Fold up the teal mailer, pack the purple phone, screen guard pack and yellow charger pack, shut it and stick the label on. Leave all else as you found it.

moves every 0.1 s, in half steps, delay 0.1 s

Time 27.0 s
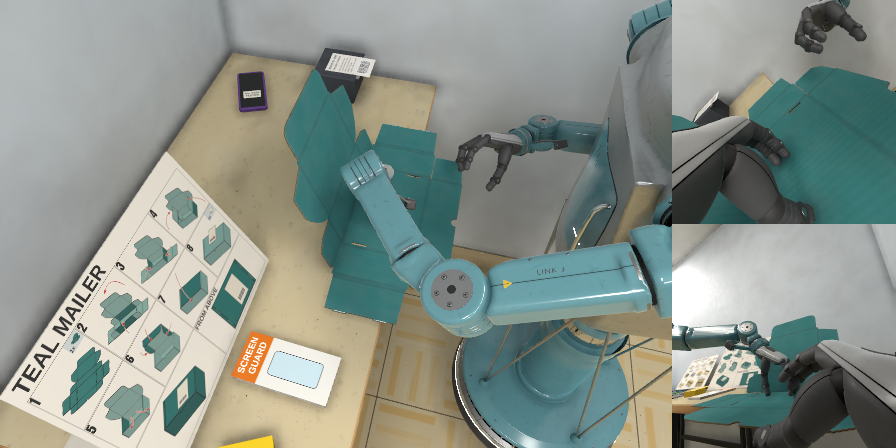C552 R576703440448534422424439524060t515509625i521584625m504584626e679683448 L520707426500600501473501404061t515492624i521416626m504416625e539655338

R532602462529502546500e471518499 Lt500497500m500499500
R515602465530502546500e445534504
R496598469532502547500e416544503
R466580470531500549500 Lt500497500m500499501
R436554472530498548500 Li499499500
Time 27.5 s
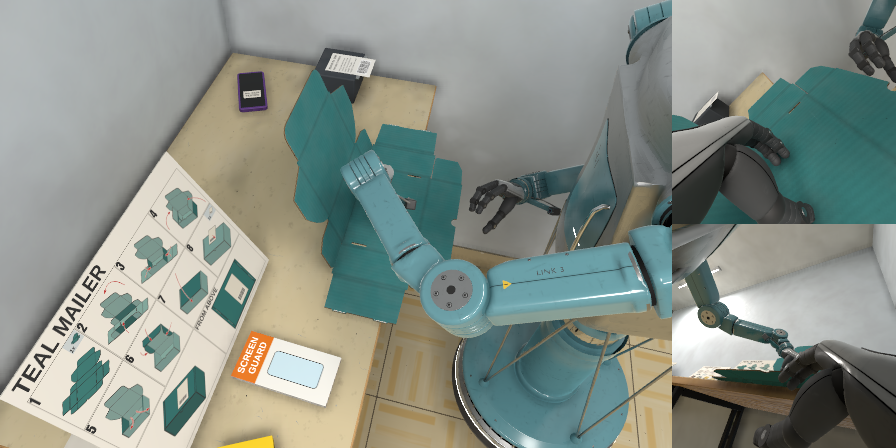C552 R580729431432527432458409506060t515509625i521584625m504584626e669689445 L520707426500600501473501404061t515491624i521416625m504416625e539655338

R407514476527496545500
R402484480521496533500 Lt500496500
R438484489513498518500
R479488496
R503470499500502500500
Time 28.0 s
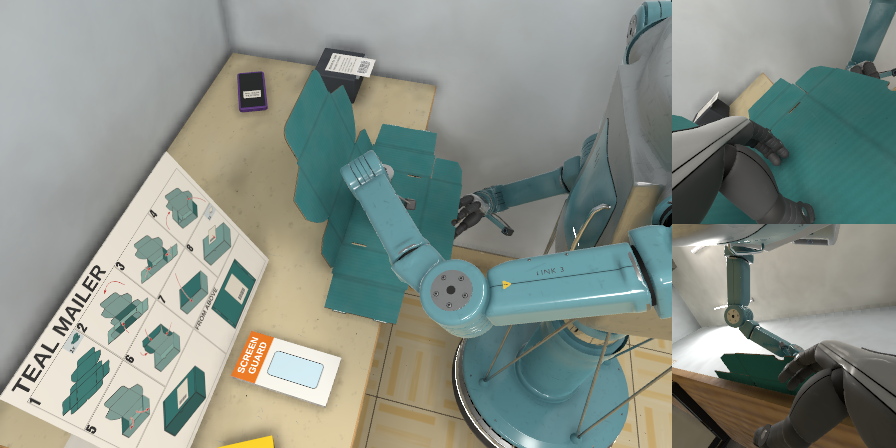C552 R562730426426517435488401489060t515509625i521584625m504584626e643696447 L520707426500600501473501404061t515492624i520415625m504416625e539655338

R508452497498506499500
R504454497496508503500e546494480 Lt499495500i501500499m499499500
R499462497495508506500e530496495
R494466499495508506500e520496501 Li501500500
R491464500497504505500m500504499e516496499 Lm500499501
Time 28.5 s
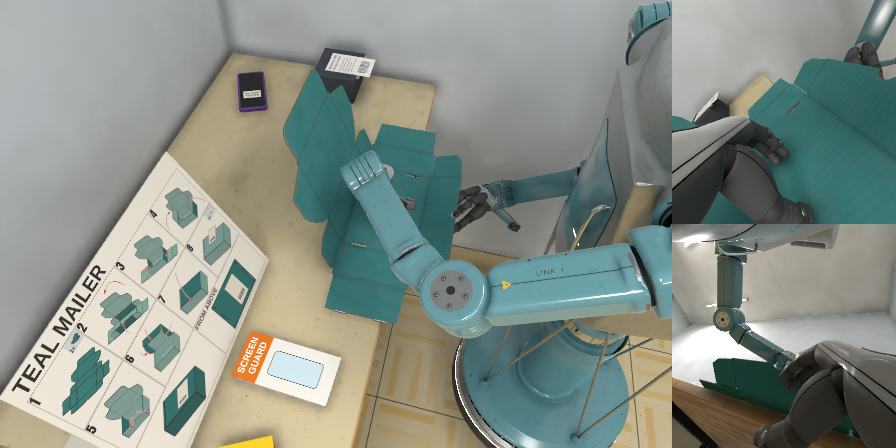C552 R563720425422514439489401492059t515509625i521584625m504582626e652694443 L520707426500600501473501404061t515491624i521415625m504415625e539655338

R489462504503500499500e517496502
R487462507507496490500m500506499e527494504 Li500501500
R485460513518494478500m500507500e539490515 L502520496501500498500
R483460516528494467500 Lt499495501
R482458518534496459500m500507501
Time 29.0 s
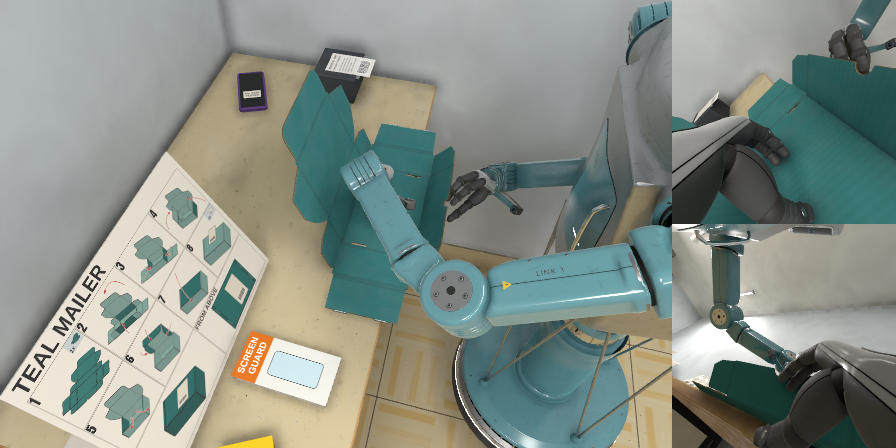C552 R560710427425527439480404483059t515509625i521584625m504582624e658693445 L520707426500600501474501404060t515491624i521416625m504415625e539655338

R480460517536498455500m500507501 Lm500500501
R477464515535500457500 Lt500495500
R473466513533500461500e487480616
R470470512532502462500m499504500e461484601
R467474513532502462500m498503500e439498564 Lm501499500
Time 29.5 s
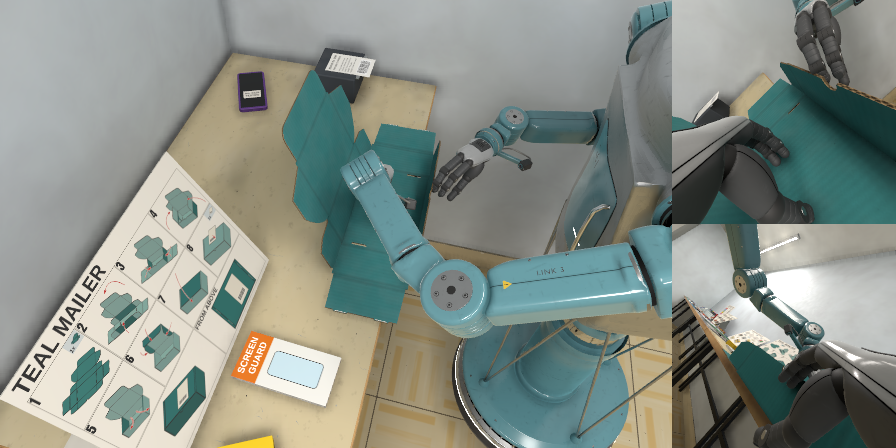C552 R556703431445570454447428454061t515509625i521584625m505586625e664688469 L520707426500600501474501404060t515491625i521416625m504416626e539655338

R462480513531504460500m498503501
R458486513533508456500m498503501
R456494512533510456500m498502501
R459502511531510460500
R467506508523508467500 Lm501500500
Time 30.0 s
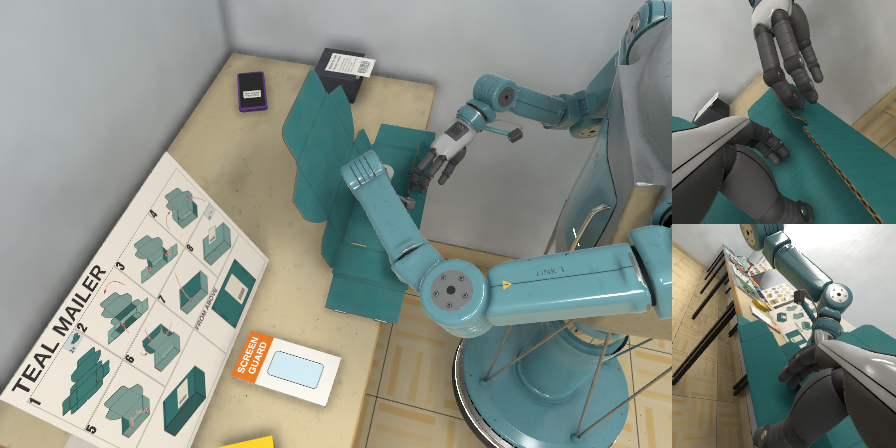C552 R547699434474595480426467441061t515509625i521584625m504586626e642690478 L520707426500600501474501404060t515491625i521416625m504415625e539655338

R482506504513504482500m499501500
R494506504m499501500
Lm500501501
Rm498501500
hold
Rm498500500 Lt501495499
hold
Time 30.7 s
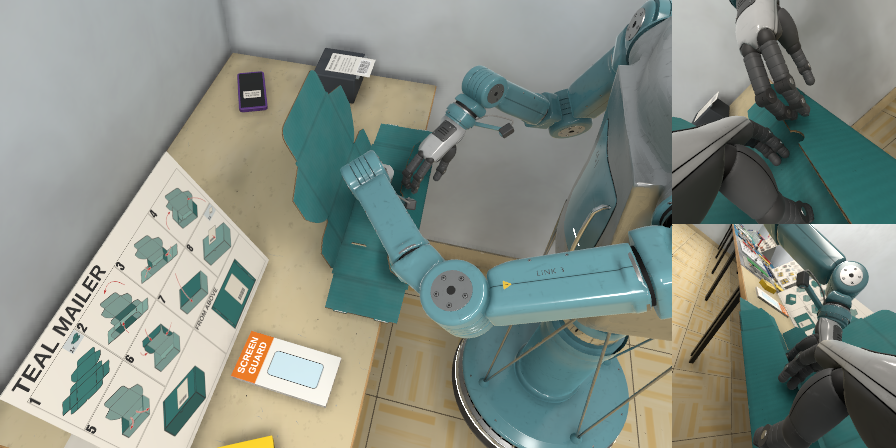C552 R545699435483598489422480441060t515509625i521584625m504585625e630690478 L520707426500600501474501404060t515491625i521416625m504415625e539655338

hold
Rm499500501 Lt501495500
hold
Lt501497500i500498500m500498500
Lt501497501
L501520498m499498500
Lt501498501m499497500
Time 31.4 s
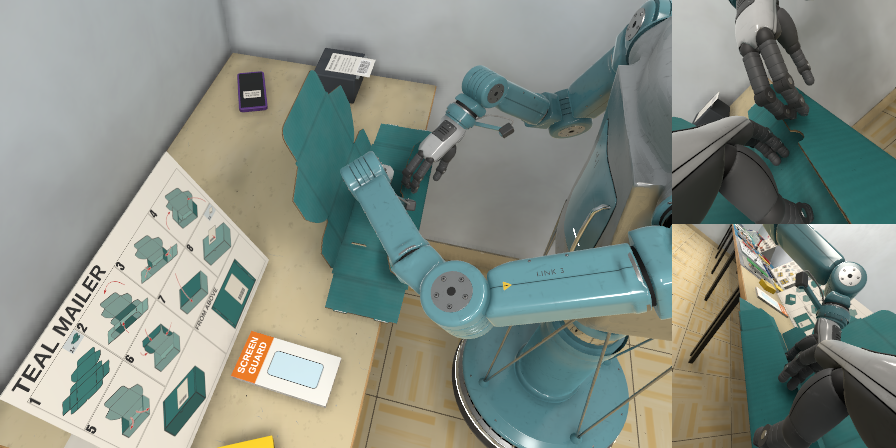C552 R545699435483598489422480441060t515509625i521584625m504585625e630690478 L520707426500600501473501404061t515491624i521414625m504415625e539655338

Lm499497501
hold
Lt502498501m500497501
Lt502499501
Rm499500500
Rm499500500
Rm499500500
Rm500500501 Lm500497500
Lt502500500
Lm500496500
R499510502500500496500m499500500
Lm500498501
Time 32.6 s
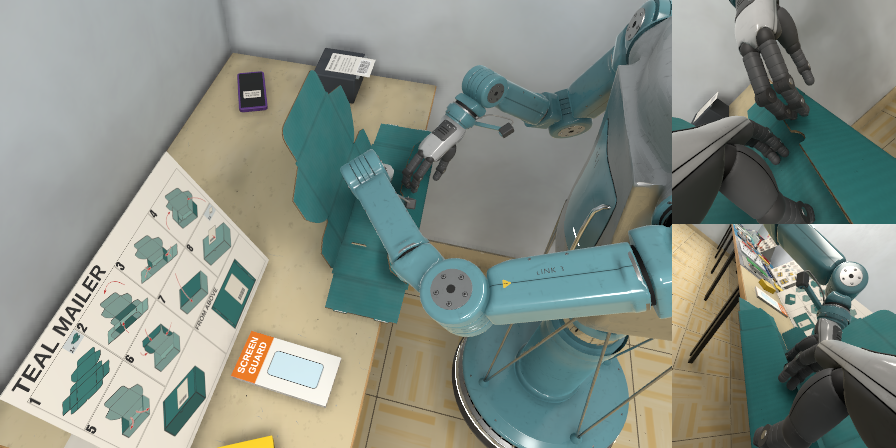C552 R545699435483598489422479441060t515509625i521584625m504584626e630690478 L520707426500600500473500404063t515492625i522414625m504413625e539655339

R506508501494498504500 Lt501500500
R523508498480496521500 Lt501501500
R538510495469492536500e618500496
R545514491463490542500m500501500e628488499
R539518493464494540500e610478504
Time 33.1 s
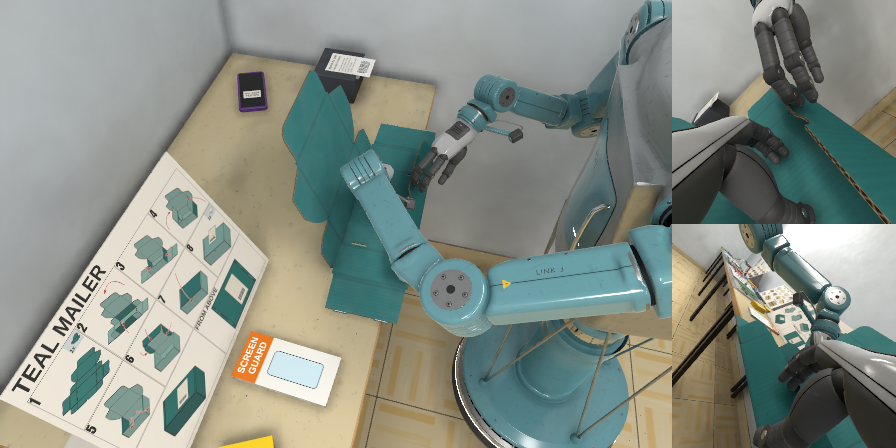C552 R549699434466590473431456443060t515509625i521584625m504584625e643690478 L520707426500600501473501404064t515492624i522414625m504413625e539655339

R530522495470498534500e580478502
R522524496475500528500
R521524495478502522500
R524528492476502526500e543512428 Lm500499500
R534538486470500534500e537522380
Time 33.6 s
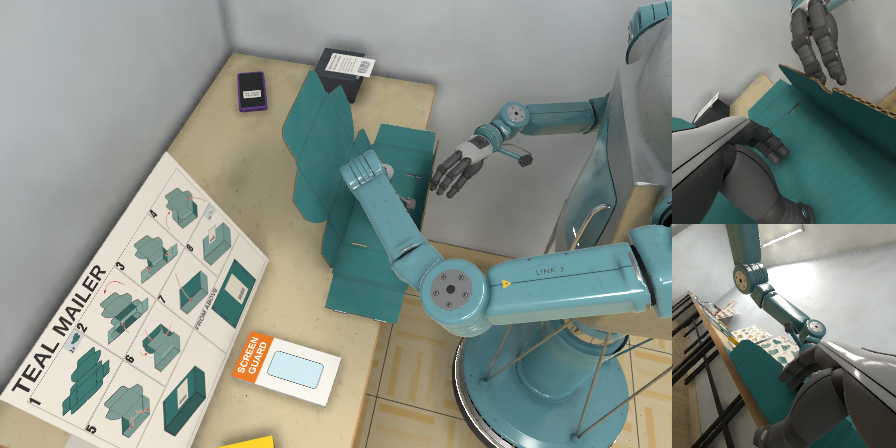C552 R556703431444568453448426456060t515509625i521584625m504585625e663685477 L520707426500600501473501404064t515492624i522414625m504413625e539655339

R550538480471500535500 L499516493
R579522472496500516500 L498500490m500499501
R604512467524500492500 L496488480t501501500
R617510462535500479500 L493486465e494490463
R617516462537500476500 L491494460t499501500m500501500
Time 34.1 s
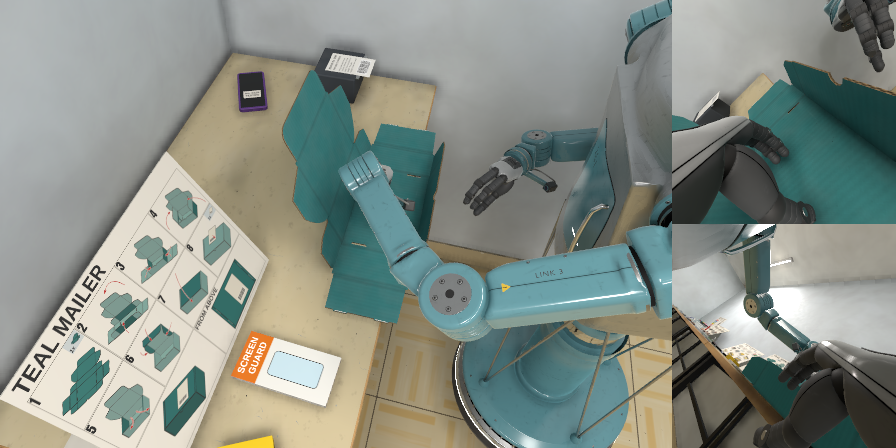C552 R575709424436559451458420458060t515509625i521584625m504585625e679683456 L519706424500600501473501404064t516493624i521414625m504412626e539655337

R611524461536502473500 L492510471t499500500m500502499
R599532467532508467500 L498518490
R577542476524518461500 L500520500
R546546489511528456500 L500518500
R503540513492534458500e502500429 L498518499
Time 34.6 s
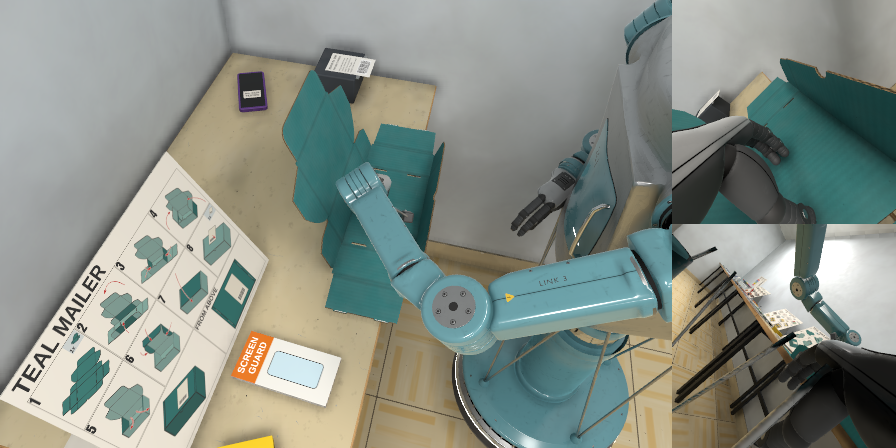C552 R601718417455586475433449446060t515509625i521584625m504585625e701661453 L518707419500600501474501404065t515494624i521414625m504414625e539655332

R467528535477538462500e479532462 L499518497
R448512550465538467500e467548499 Lt499498500
R444496559458538472500e465548530 Lt499497500
R443484565452534476500e462546539
R446476567449530477500e459544533 Lm500499501
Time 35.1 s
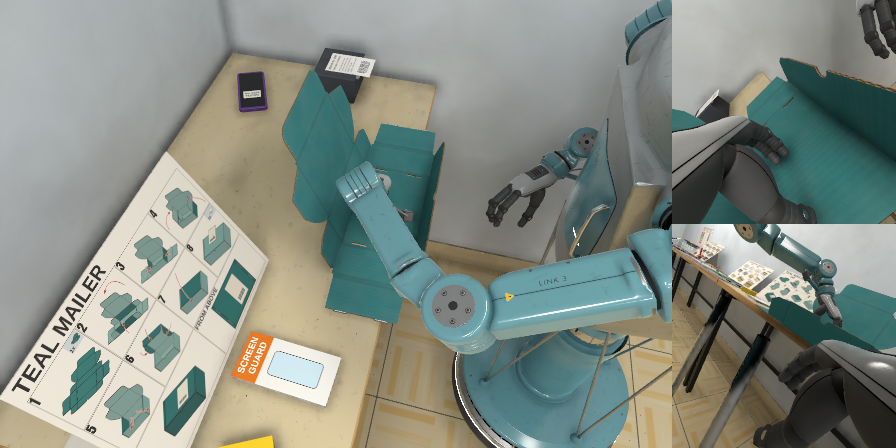C552 R592722427473589462408465484060t515509625i521584625m504585625e696668447 L518707419500600501474501404065t516494624i521414625m504414625e538655332

R450470569448526479500 Lt499496501
R454464569448524479500 Lt498496501i499500501
R458458571445520479500 Lt498495501
R462456571445518479500 Lm499499501
R467452571445516481500 Lt499497500i500501500m499500500
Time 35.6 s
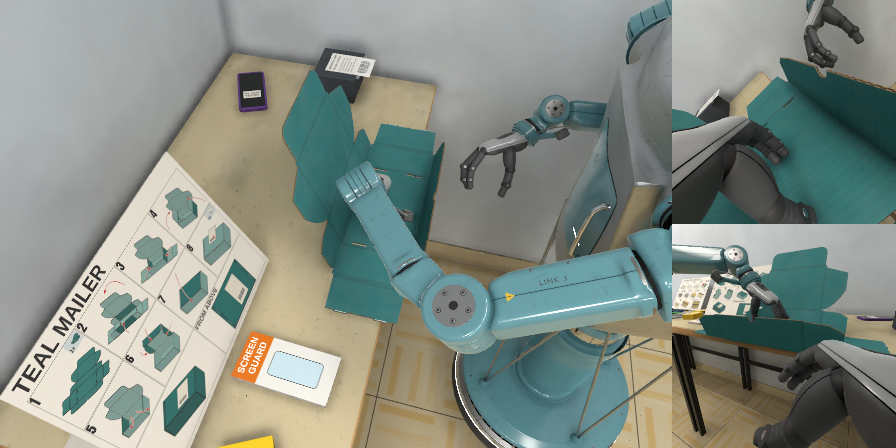C552 R581711444477567429403485517060t515509625i521584625m504585625e685678458 L518707419500600501474501404065t516494625i521414626m504414625e538655332

R473454563452512485500 Lt500491500i500505500m500503500
R484472537471506490500 Lt500483499i500510499m500505499
R494492513 Lt500478498i500513499m500507499
Lt500479498m500505499
Lt500485499i500504500m500501500
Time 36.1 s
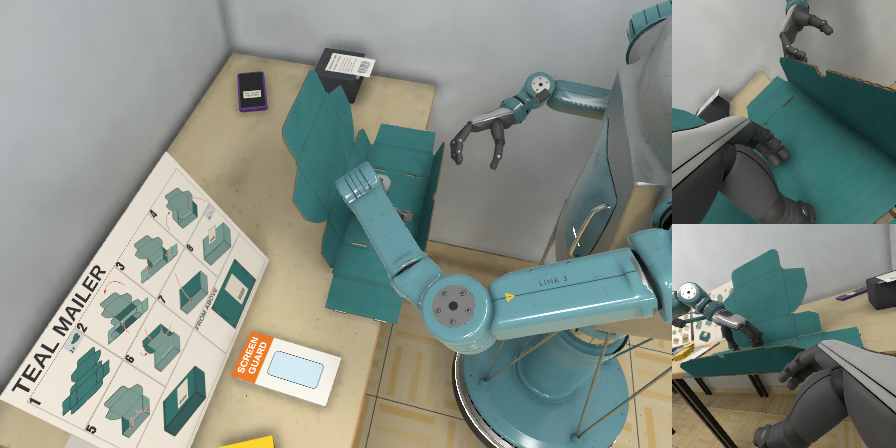C552 R576703454477547415403500526060t515509625i521584625m504585625e679680468 L518707419500600500474500404054t516489624i521422625m504419624e538655332

Lt500494500i500497501m500497501
Lt500501501i500494501m500496501
R498502499 Lt499503500i500493500
Lt499504500i500492500m500497500
Lt499504500
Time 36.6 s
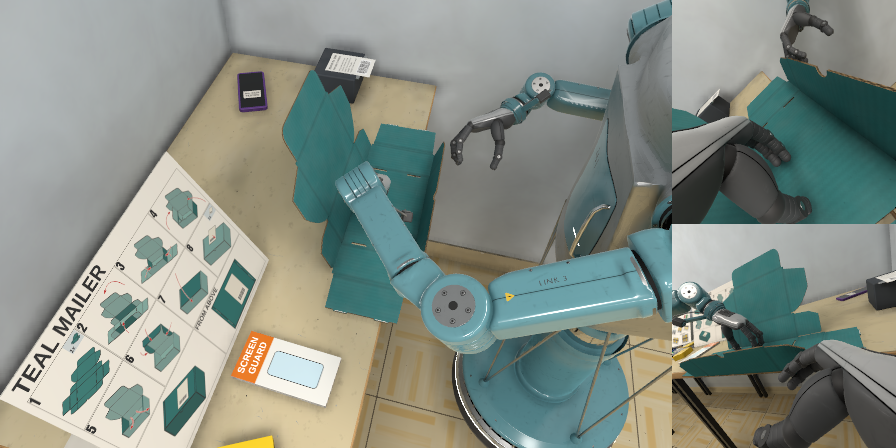C552 R577703454477547415404500526060t515509625i521584625m504585625e679680468 L518707419500600501474501404052t516485624i521421625m504417625e538655332

Lt499504500i500496500
hold
Lt500505500i500497500
R488498505
R473494513
R462488521
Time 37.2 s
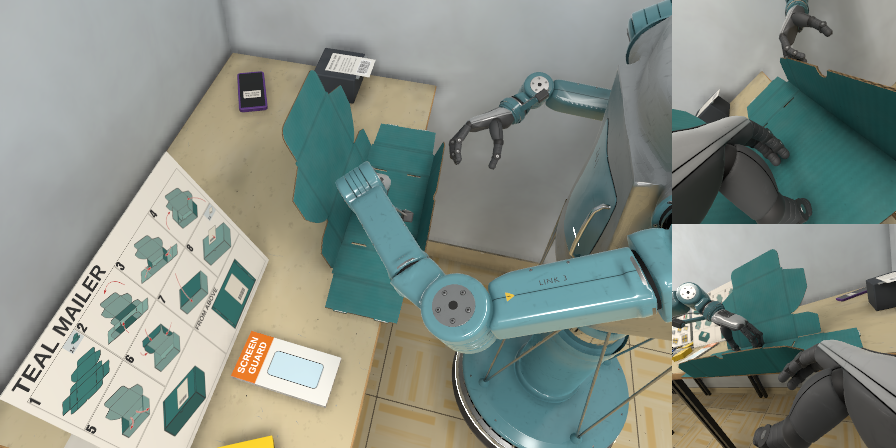C552 R575703455477547415404500526060t515509625i521584625m504585625e679680468 L518707419500600501474501404056t516487624i521417625m504416625e538655332

R457486528 Li500498500m500498500
R448486523497500501500
R436486513495500502500e438524521
R434488498489500504500e436526506
R437490487485500504500m501500500
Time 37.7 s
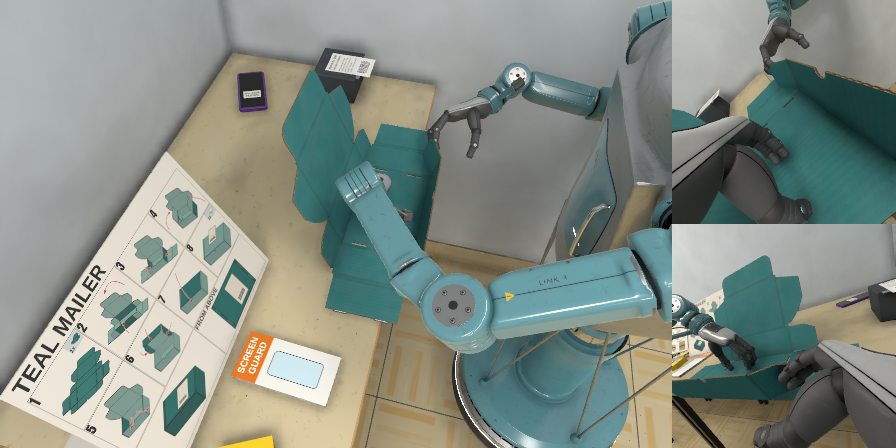C552 R562699460477544413403500526060t515509625i521583625m504584625e667685475 L518707419500600501474501404057t516487624i521416625m504414625e538655332

R445494471482500504500
R454500457479502505500i500502500
R468504448479502505500i500503500
R480504445482500504500
R491504460489500504500
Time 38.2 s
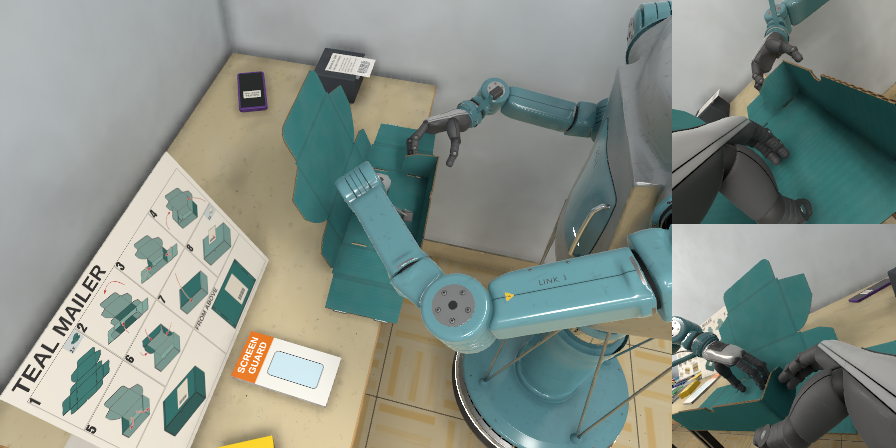C552 R550698450475527407403500526060t515509625i521584625m505584625e655690471 L518707419500600501474501404057t516487624i521416625m504414625e538655332

Ri500501500
R499502497
Rm499500500
Ri500499500m499499500
R499504488t500504500i500495500m500495500
R498510472m500495500
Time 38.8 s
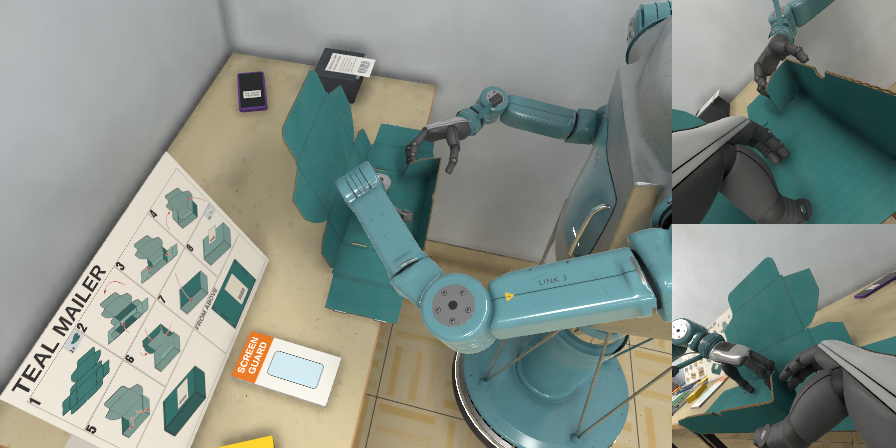C552 R549698446475524406403500526060t515509625i521585625m504584625e654692467 L518707419500600501474501404057t516487624i521416625m504414625e538655332

R499512466i500495500m500499500
R501510471t500504500i500495500m500502500
R497508479i500495500
R493508487501500498500t500504500i500501500
R490508493503500499500t499504500i500502500
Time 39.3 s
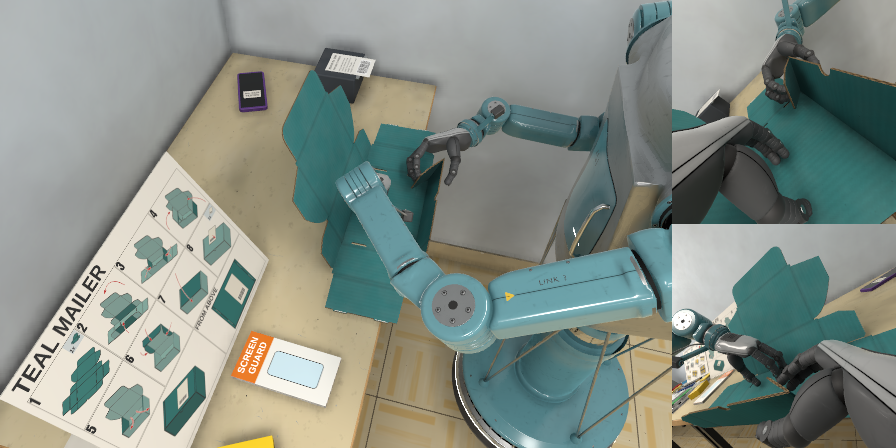C552 R549700439475524406403500526050t516515625i521577625m504583625e655692463 L518707419500600501474501404057t516487623i521416625m504414625e538655332

R489506495503500499500t499504500
R491504496t500504500
Rt500504499
Rt500505499
Rt500504500
